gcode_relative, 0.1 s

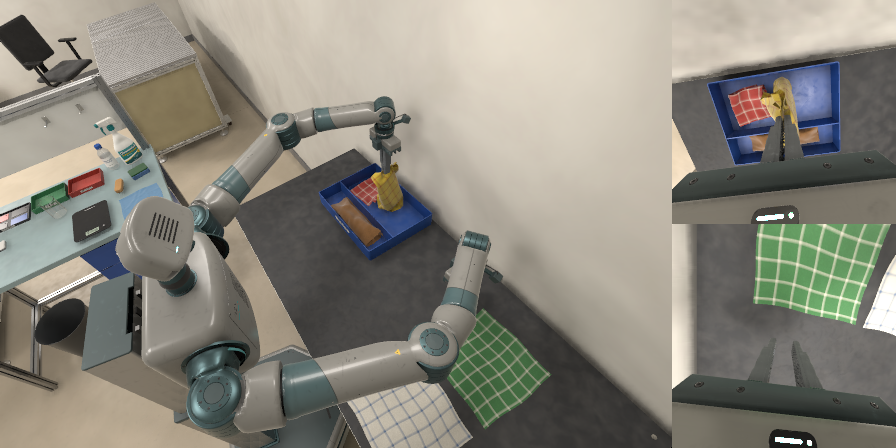R 741 -86 95, -6 -2 -100, -97 -25 7, 30. L 735 422 234, 0 0 -100, 18 -98 0, 3. Base. Camera 320 -497 1150, 12 63 -77, 93 -35 -13

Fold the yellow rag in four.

T2 G91 G1 X1.0 Y-6.1 Z-5.1 A0.0 B0.0 C0.0 S0.0
